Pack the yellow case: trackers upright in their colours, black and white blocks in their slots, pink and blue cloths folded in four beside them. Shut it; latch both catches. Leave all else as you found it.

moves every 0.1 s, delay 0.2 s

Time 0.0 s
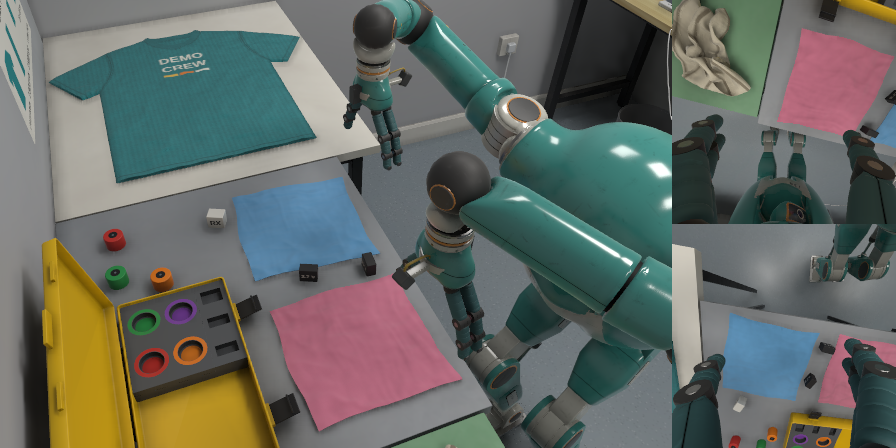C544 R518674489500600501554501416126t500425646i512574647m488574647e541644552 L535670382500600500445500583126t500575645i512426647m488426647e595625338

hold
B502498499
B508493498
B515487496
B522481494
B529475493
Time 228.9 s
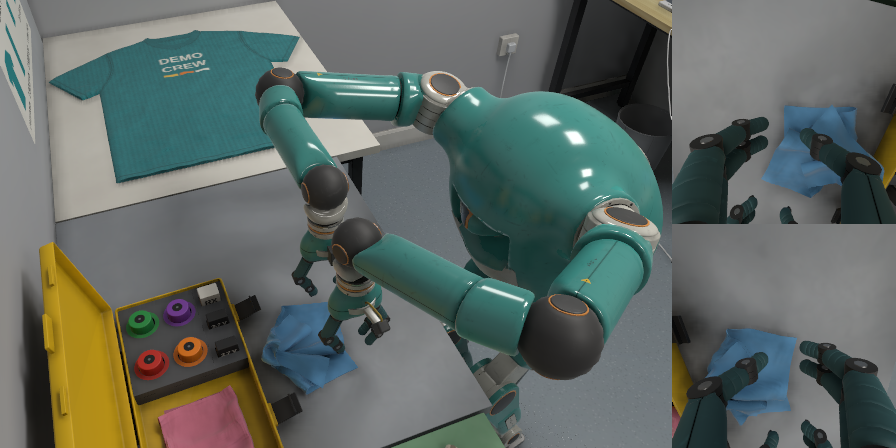C544 R498712427500600500593500536034t500474645i512525647m488525647e474655499 L508712399500600500413500451034t500526645i512475646m488475646e563641349

L500500500
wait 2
R499501499500502500500t500502500i500498500m500498500 L498501499t500498500i500501500m500501500
R498503499500503500500t500505499i500495499m500495499 L497503499t500493498i500505499m500505499
R497506498500504500500t500502500i500498500m500498500 L495506497500501500500t500498500i500501500m500501500
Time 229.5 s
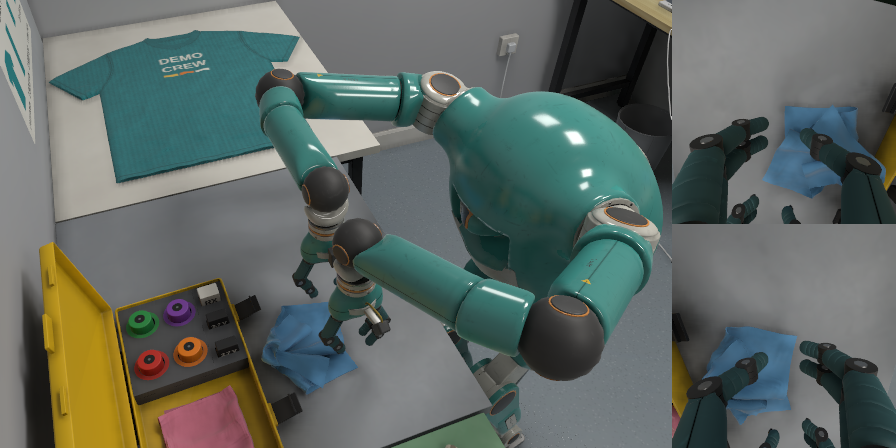C544 R498712427500600500593500536034t500474645i512525647m488525647e474655498 L508712399500600500412500452034t500526645i512475646m488475646e563641349

R496508497500506500500t500499500m500501500 L492508496500502500500t500493498i500506499m500505499
R494510496500508500500i500501500m500502500 L490509495500503500500t500500501i500501500m500500501
R494511496500509500500t500499500i500501500m500501500 L490510494t500495499i500504499m500504499
R495512497500508500500 L492511495500502500500t500504501i500498501m500499501
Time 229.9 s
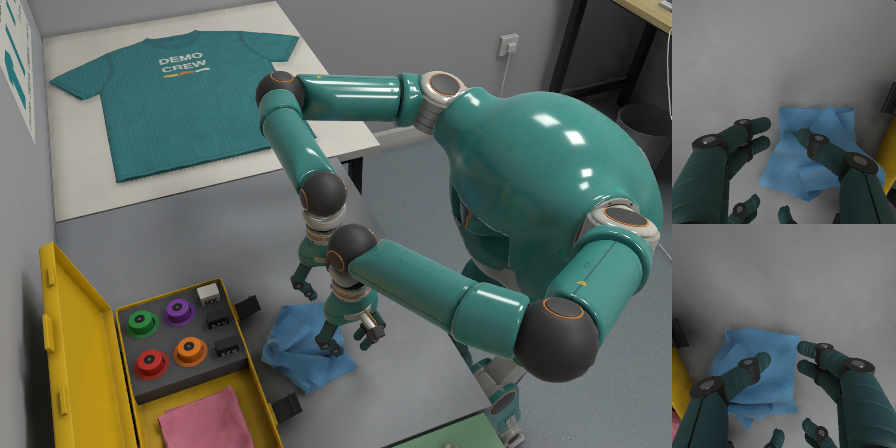C544 R496715426500600500596500528030t500476645i512523647m488523646e474657498 L505715397500600500411500454024t500520644i512479646m488478646e561644349

R496511497500505500500 L494512496
R498510498500503500500 L495511497500501500500t500504501i500497501
R499509499 L497510499
R500508500 L499508500
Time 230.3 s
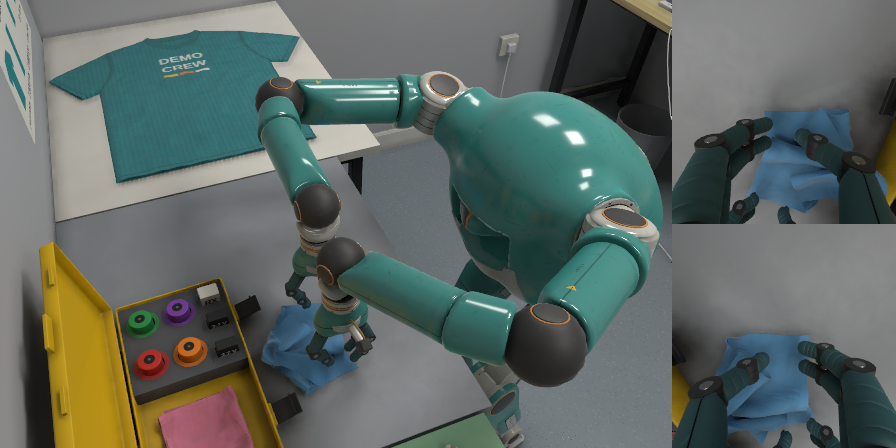C544 R494720424500600501598500518031t500475645i512523647m488523646e474659497 L501720395500600500410500456027t500523645i512479646m488478647e560647350

R500507500 L500506500
R500505500 L500504500
R500503500 L500503500
R500502500 L500503500
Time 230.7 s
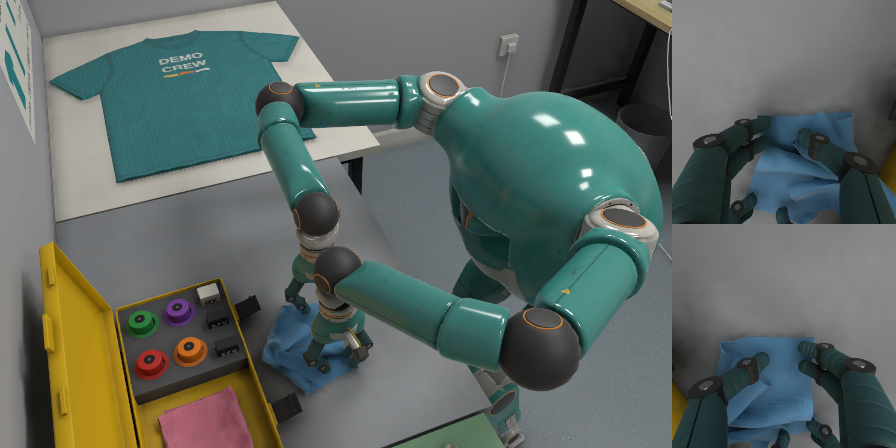C544 R494723424500600501598500518031t500475645i512523647m488523646e474661497 L501723395500600500410500456028t500523645i512478647m488478647e559648350

hold
L501503500
R500502500500501500500 Lt500501501
hold
hold
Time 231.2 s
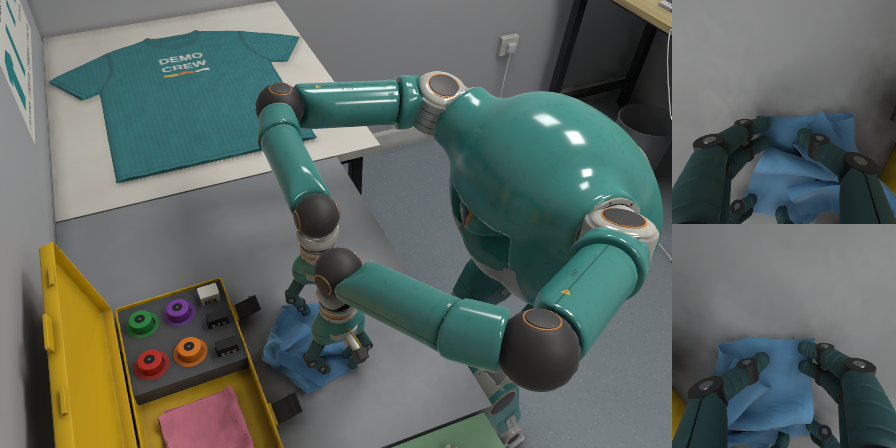C544 R494723424500600500598500518031t500475645i512523646m488523646e474661497 L501723395499600500410499456028t500523645i512478647m488478647e559648350

Rt500503501i500497501m500497501 Lt500497501i500504500m500504500
Rt500504500i500496500m500496500 Lt500496500i500505500m500505500
Rt500505500i500496500m500496500 Lt500495500i500505500m500505500
R499502500t500505500i500495500m500495500 Lt500495500i500505500m500505500
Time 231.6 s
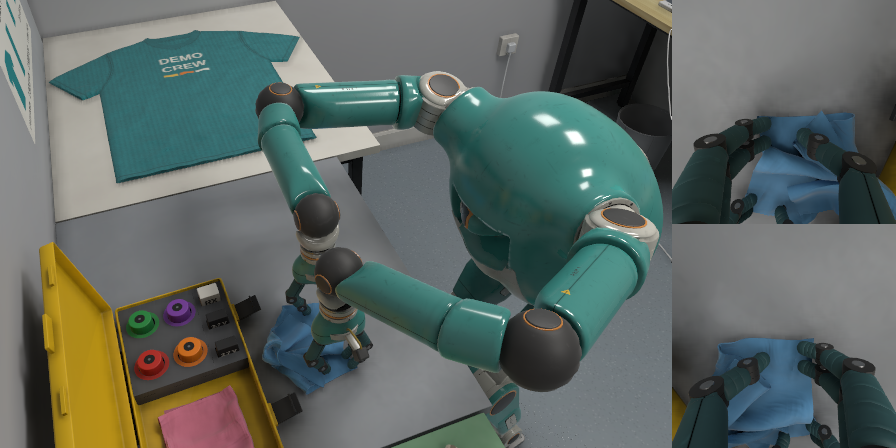C544 R494723424500600500599500517026t500477646i512521646m488521647e474661497 L501723395499600500410499456024t500521646i512480647m488481647e559648350

Rt500505500 Lt500495500i500505500m500505500
Rt500505500i500496500m500496500 Lt500495500i500505500m500505500
Rt500505500i500496500m500495500 Lt500495500i500505500m500505500
Rt500505500i500496500 Lt500496500i500505500m500505500
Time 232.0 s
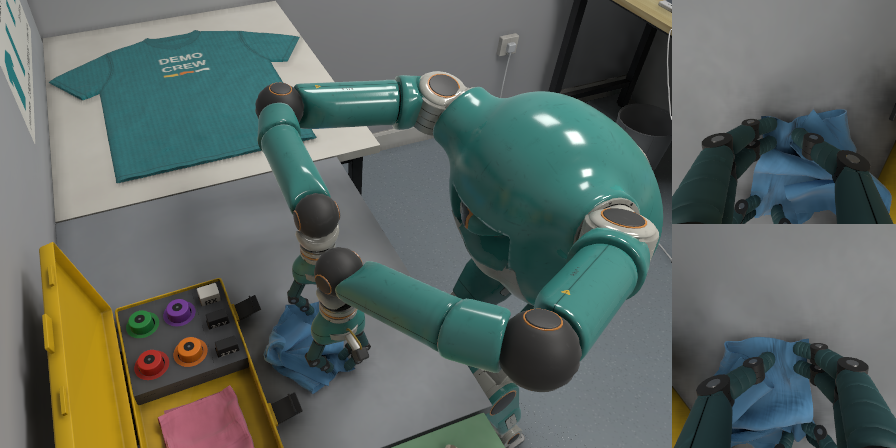C544 R494723424500600500599500517016t500483645i512516646m488516646e474661497 L501723395499600500410499456012t500515645i512486647m488486647e559648350

Rt500505500i500496500m500496500 Lt500496501i500505500m500506500
Rt500505500i500496500m500496500 Lt500496501i500505500m500506500
Rt500505500i500496500m500496500 Lt500496501i500505500m500506500
Rt500505500i500496500m500496500 Lt500495500i500505500m500506500
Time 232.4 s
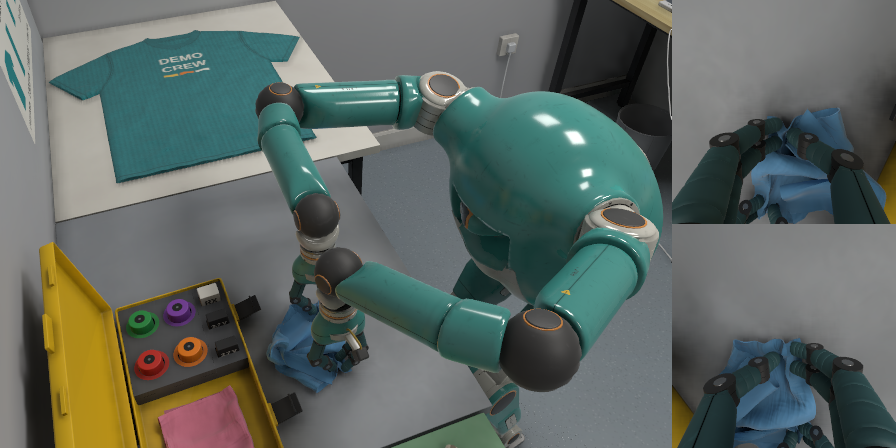C544 R494723424500600500599500517005t500489645i512511646m488511646e474661497 L501723395499600500410499456001t500510646i512491647m488492647e559648350

Rt500505500i500496500m500496500 L501504500t500500499i500506499m500507499
Rt500505500i500496500m500495500 Lt500500499i500507499
Rt500500499i500495500m500495500 Lt500493497i500505498m500506497
Ri500494500m500494500 Lt500485494i500509495m500511494
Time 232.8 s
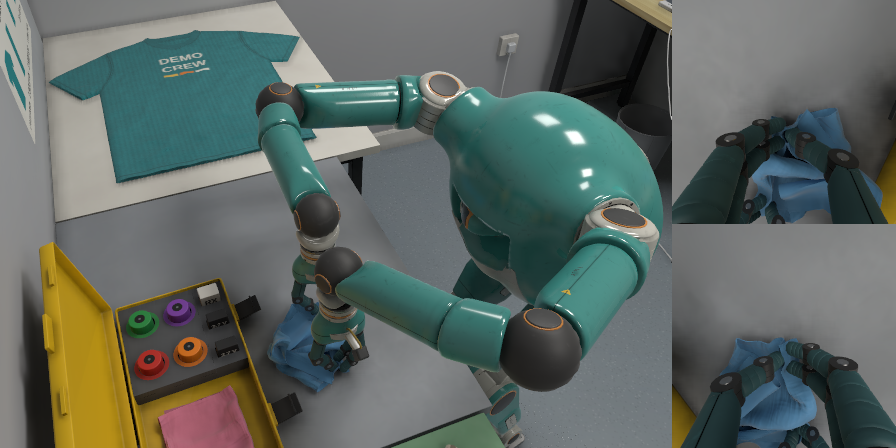C544 R494723424500600500599500517000t500492646i512509647m488509647e474661497 L501723395499600500410499456000t500511646i512495647m488495648e559648350

Rt500500499i500493499m500493499 Lt500478490i500514492m500515492
Ri500494499m500494499 Lt500478489i500515492m500516492
Rt500506498i500496498m500496498 Li500514493
R499503501500500500500t500514494i500491495m500491495
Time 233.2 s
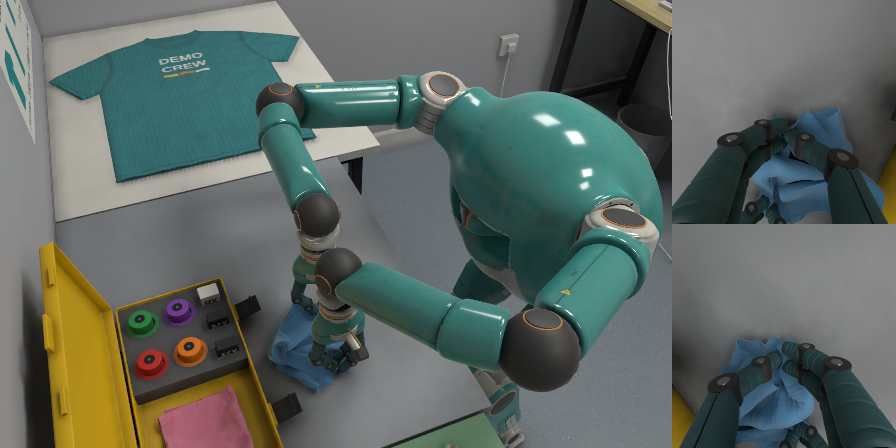C544 R494723424500600500599500517000t500489646i512505647m488504647e474661497 L501723395500600500410500456000t500508645i512496646m488496647e559648350

Rt500521490i500486493m500486493
Rt500521489i500485492m500484492
R499502500
hold
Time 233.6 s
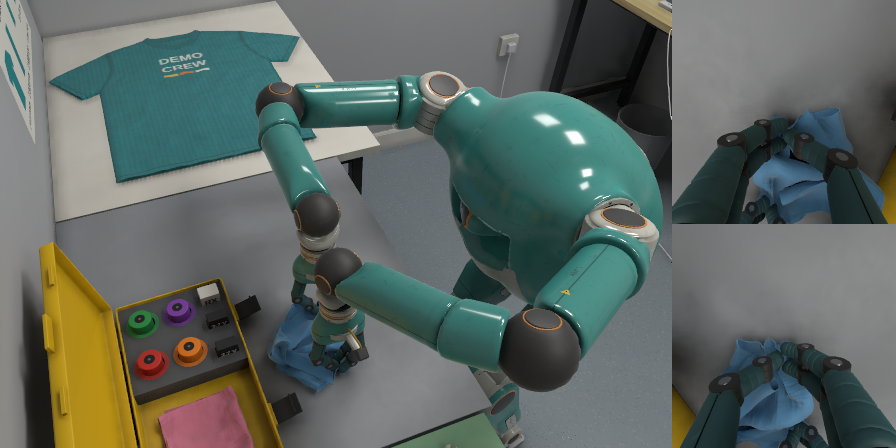C544 R494723424500600500599500517000t500491646i512504646m488505647e474661497 L501723395500600500410500456000t500508645i512496646m488496647e559648350

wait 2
R500501500 L500501500
R500499500500499500500 L500500500
R499496500 L501497499
R499493501500498500500 L501493499500501500500
R500490501500498500500 L501490500
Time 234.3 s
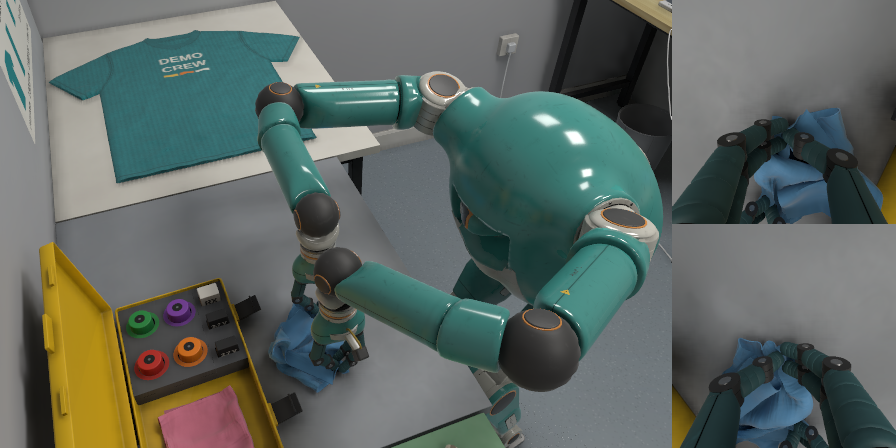C544 R494723424500600500598500518000t500491646i512504646m488505647e474661497 L501723395500600500410500456000t500507645i512496646m488496647e559648350

R500489501500498500500 L501489500500501500500
R499489502500497500500e501490502 L502488499499501500500
R499488503500497501500 L503488497499501501500
R498487505500497502500 L504488496500501501500
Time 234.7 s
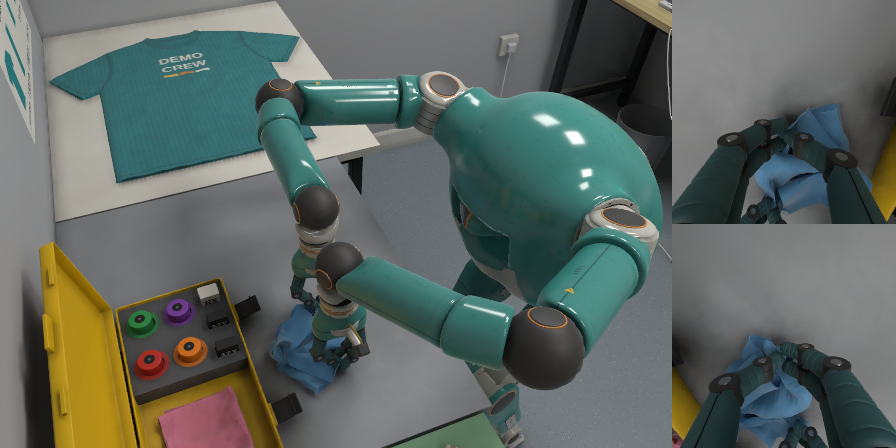C544 R494719425500600500598500521000t500491646i512504646m488505647e474658498 L501719395500600500409500458000t500507645i512496646m488496647e560646349

R497487506500496502500 L505488495500502501500
R497486506499496502500 L505486495499502502500
R497486507499496502500 L505485494499502503500
R497487507499496503500 L505487494499502503500
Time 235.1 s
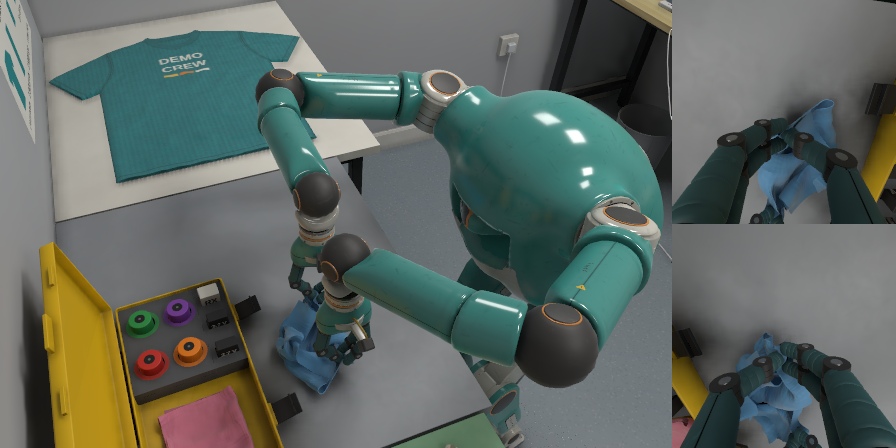C544 R493713427497600499596503526000t500491646i512504646m488504647e474654501 L503713393498600499408498460000t500507645i512496646m488496647e564643348

R498489506500497502500 L505490495499502502500
R499493504500498501500 L504493497
R499496502500498501500 L502495498
R499498501
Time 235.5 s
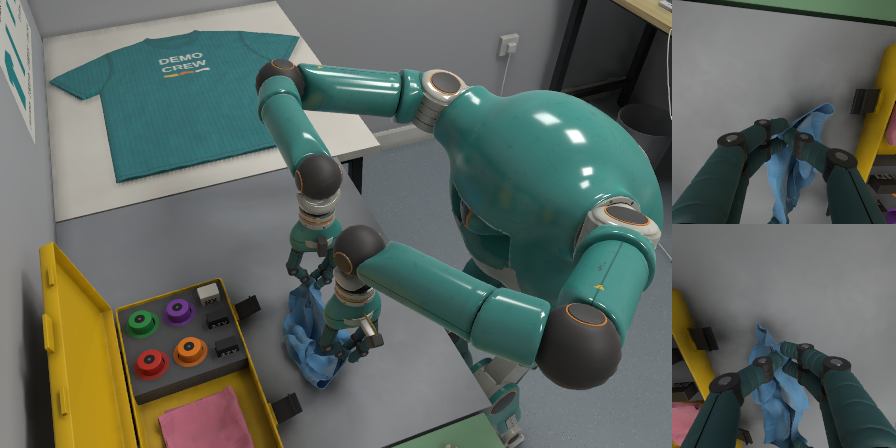C544 R492708430494600498595506531000t500491646i512504646m488504647e474652504 L505708391494600498408493462000t500507645i512496646m488496647e568641346

hold
L500500500
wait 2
R499497500499500501500 L500498499499500501500
R498494501499500502500 L499495498499501502500
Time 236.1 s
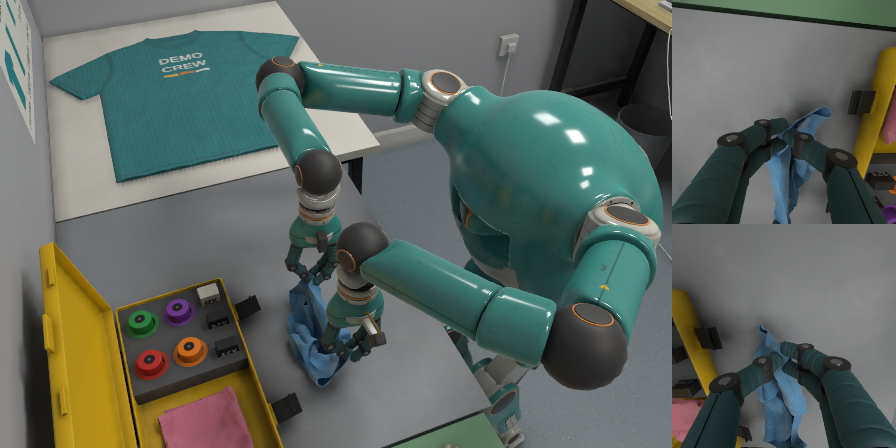C544 R491707430493600498594507532000t500491646i512504646m488504647e474651504 L506707390494600498408494463000t500507645i512496646m488496647e568640346

R498490502499499503500 L499490497499501503500
R497487502499499504500 L499486497498500504500
R495483502498499505500 L499483496498500506500
R494480503498499506500 L498480495497501507500e512488500
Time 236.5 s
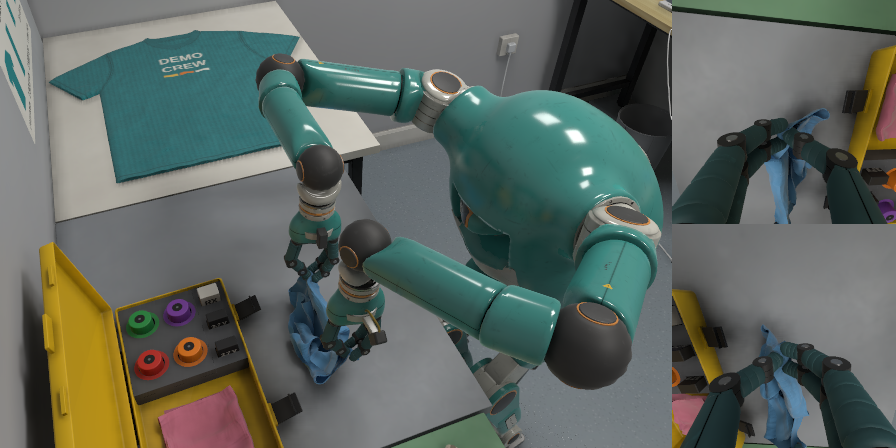C544 R490704430490599496594511533000t500491646i512504646m488504647e475649505 L505704389490599496407490463000t500507645i512496646m488496647e570639345

R494479503498499507500 L498479494497501506500
R494479502498499507500 L497479494497500506500
R493478501497499507500e504486506 L496479495497500507500
R492479500497499507500e504487505 L495479495497501507500
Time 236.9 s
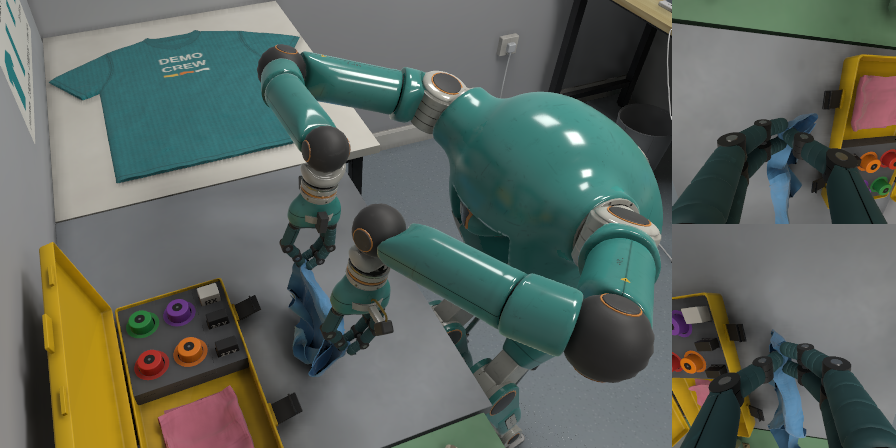C544 R487695432481598493592521534000t500491646i512504646m488504647e476645507 L504695387481598493409479465000t500507645i512496646m488496647e575635345

R492479499497499508500e504488503 L493479495497501507500
R491479498497500508500 L492479495497500507500
R491479498498500507500i500486493 L492479495497499508500
R491479498497500507500 L492479495497500508500
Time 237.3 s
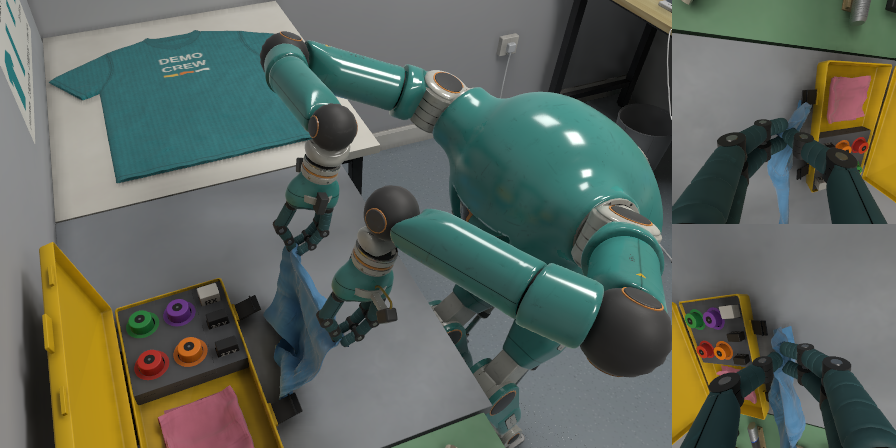C544 R484686431470595488588532534000t500491646i512504646m488504647e477639509 L501686385470595489411468467000t500507645i512496646m488496647e578632345

R491479498497500508500 L491479496497500508500
R490481498498500508500 L491481496497500507500
R490483497498500507500 L490483495498500506500
R490485496497500506500 L490485495498500506500
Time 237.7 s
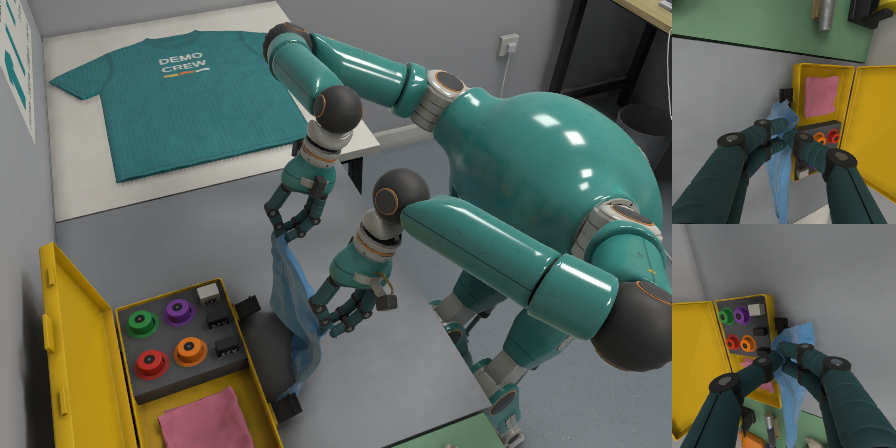C544 R479676430459590485584543532000t500491646i512504646m488504647e479636510 L497676383459590484416456468000t500507645i512496646m488496647e580630345

R489487497497500506500 L490487496497500506500
R489487497498500506500 L490487496497500506500
R490489497498500505500 L491489496498500505500
R493491497498500504500 L493491496499500504500
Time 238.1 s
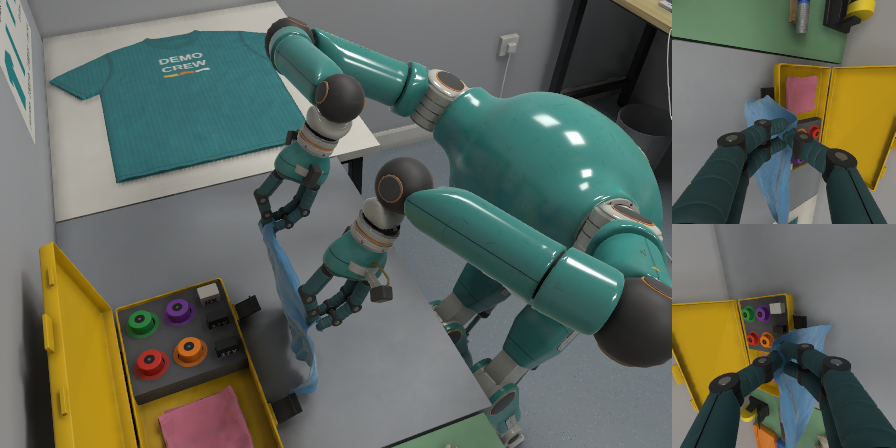C544 R474670429451585481580552531000t500491646i512504646m488504647e480634510 L493670381451585481420448470000t500507645i512496646m488496647e580629346

R495493498499501503500 L494494498499500503500
R496496499 L496496499499500502500
R498499499500500501500
R499500500
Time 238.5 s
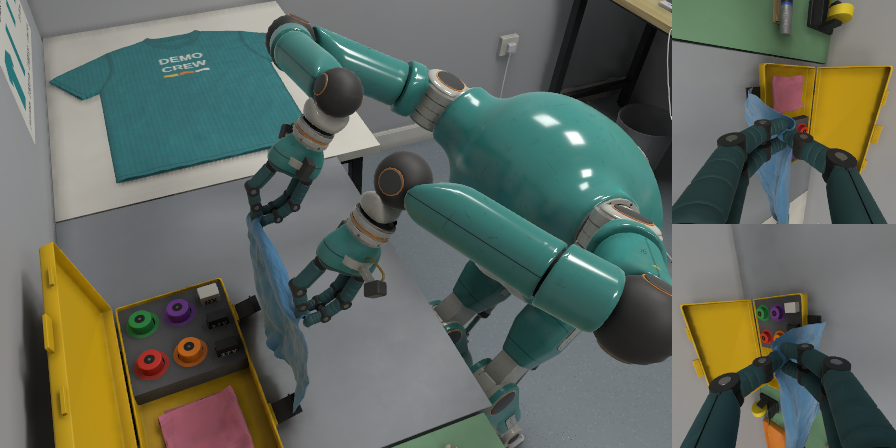C544 R472666427447582480577557529000t500491646i512504646m488504647e480633510 L489666379447582480423443471000t500507645i512496646m488496647e580628346

hold
hold
hold
hold
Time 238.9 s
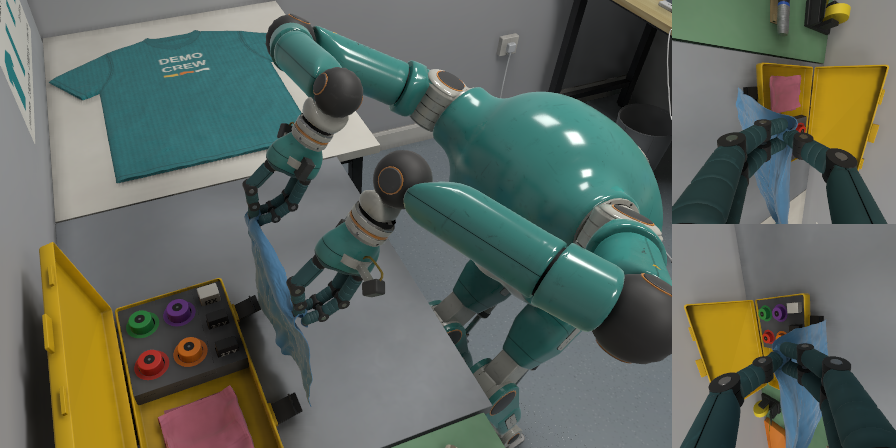C544 R471666427446582480576557529000t500491646i512504646m488504647e480633510 L489666379446582480423443471000t500507645i512496646m488496647e580628346

hold
hold
hold
hold
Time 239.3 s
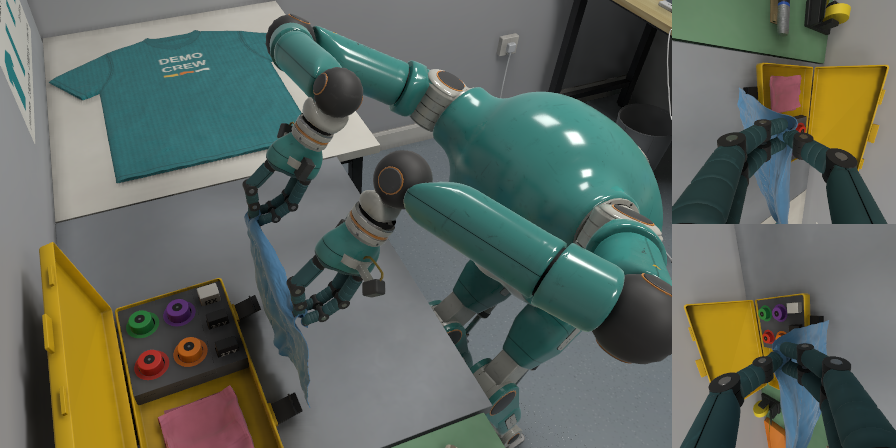C544 R471666427446582480576557529000t500491646i512504646m488504647e480633510 L489666379446582480423443471000t500507645i512496646m488496647e580628346

hold
hold
hold
hold
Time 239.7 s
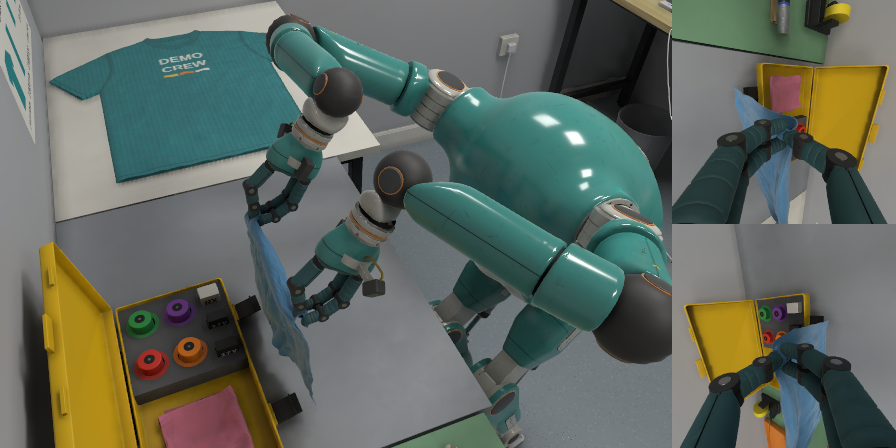C544 R471666427446582480576557529000t500491646i512504646m488504647e480633510 L489666379446582480423443471000t500507645i512496646m488496647e580628346

hold
hold
hold
hold
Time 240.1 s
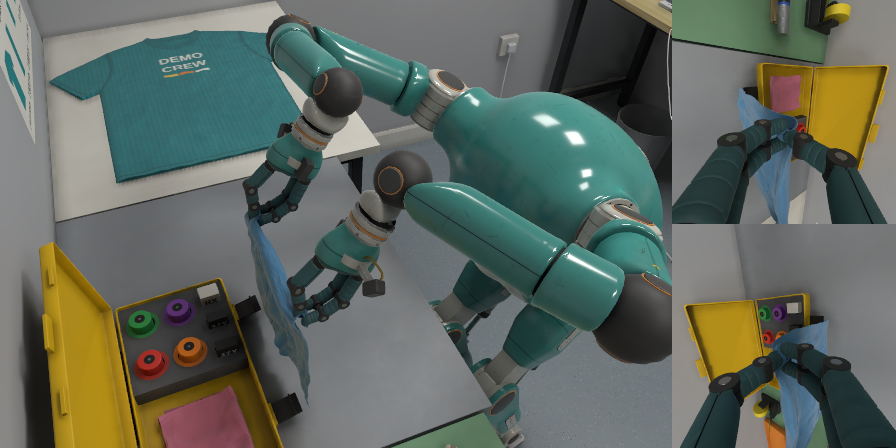C544 R471666427446582480576557529000t500491646i512504646m488504647e480633510 L489666379446582480423443471000t500507645i512496646m488496647e580628346

hold
hold
R501501500 L501501500
R501503500 L501503500
